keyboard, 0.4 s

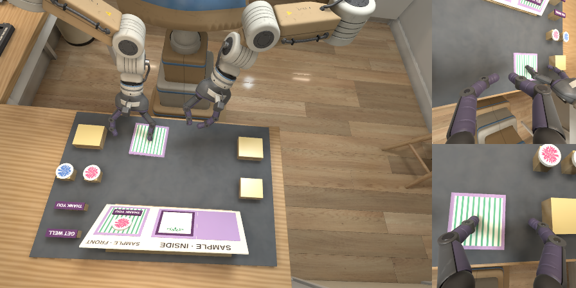R -200 683 321, -11 86 -50, -99 -9 7, 91, tips 0 -54 146, 0 53 147. L -3 593 325, -40 84 -35, -91 -41 6, 16, tips 0 16 146, 0 -16 146. Base. Camera 718, 9 91 40, 100 -10 0

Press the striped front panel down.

R> f4 w1 L> x1
